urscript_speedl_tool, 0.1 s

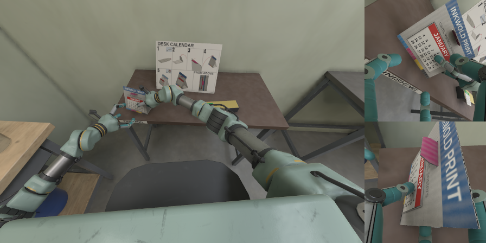R -241 530 537, -77 56 31, 53 29 80, 24, tips 0 -28 146, 25 20 146, 0 0 134. L -313 516 439, 31 35 88, 12 -94 33, 87, tips 0 51 147, 44 -25 147, -45 -26 147. Base. Camera 585, 0 80 60, 100 0 0

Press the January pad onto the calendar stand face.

speedl(in_tool([0.000, 0.001, -0.007, 0.00, 0.00, 0.00]), a=5) # right
rq_move(203) # right
set_thumb([0.000, -0.015, 0.001]) # right
set_index([0.012, 0.009, 0.001]) # right
set_middle([-0.013, 0.010, 0.005]) # right
speedl(in_tool([-0.001, 0.000, -0.062, 0.00, 0.00, 0.00]), a=5) # left
rq_move(99) # left
set_thumb([0.000, 0.000, 0.000]) # left
set_index([0.000, 0.000, 0.000]) # left
set_middle([0.000, 0.000, 0.000]) # left
set_base([0.000, 0.000, 0.00])
